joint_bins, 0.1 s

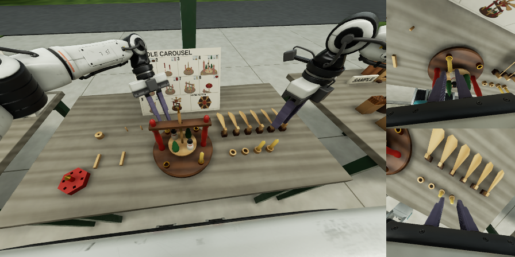R joints 114 68 -108 110 -80 91 16, 414 -344 161, -1 1 -100, 41 -91 -1, 36. L joints 94 12 -105 48 -53 94 63, 509 74 114, -40 -23 -89, 49 -87 0, 24. Torso joints 300. Base. Head -6 52. Camera 145 -8 502, 62 -6 -78, -10 -100 0

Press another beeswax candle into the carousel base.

123 134 126 132 122 123 121 72 133 138 129 143 126 125 128 90 128 128 128 128 128 128
